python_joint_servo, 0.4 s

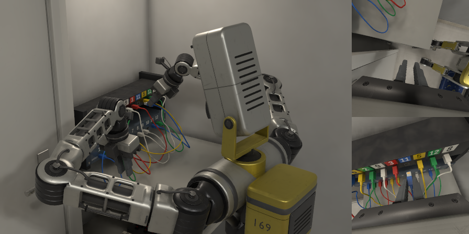R joints 114 53 -98 83 87 -67 26, 612 -302 215, 63 7 -77, 12 -99 0, 13. L joints 105 37 -81 109 109 -89 -8, 387 73 163, 3 -24 -97, -99 -12 0, 18. Torso joints 324. Base. Camera -525 983 832, 58 -73 -37, -78 -63 0
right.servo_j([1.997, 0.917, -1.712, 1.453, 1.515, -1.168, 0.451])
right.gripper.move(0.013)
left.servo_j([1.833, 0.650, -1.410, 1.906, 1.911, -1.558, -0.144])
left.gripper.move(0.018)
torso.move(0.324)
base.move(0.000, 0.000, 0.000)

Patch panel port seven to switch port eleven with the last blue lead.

right.servo_j([1.964, 0.863, -1.703, 1.368, 1.518, -1.141, 0.414])
right.gripper.move(0.000)
left.servo_j([1.832, 0.649, -1.411, 1.904, 1.911, -1.558, -0.146])
base.move(0.000, 0.000, 0.001)
